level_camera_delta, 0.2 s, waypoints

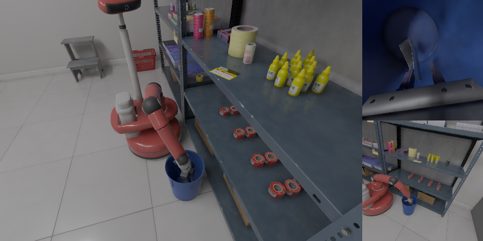R 21 1047 615, 22 97 1, 40 -10 91, 36. Camera 1172, -3 66 75, 100 4 0

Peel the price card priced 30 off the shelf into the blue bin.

R500503500500500500500
